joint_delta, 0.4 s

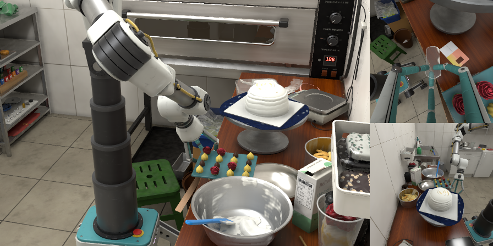R joints 70 62 -120 115 -139 22 -39, 358 -136 818, 28 46 -84, 52 -81 -27, 11, tips 0 -13 197, 11 6 197, -10 6 197. Torso joints 496. Base. Camera 475 -1476 1628, -12 88 -46, 99 13 -1

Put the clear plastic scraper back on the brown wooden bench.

R523512491519521508486524t500533486i458476477m542476476 B500500500
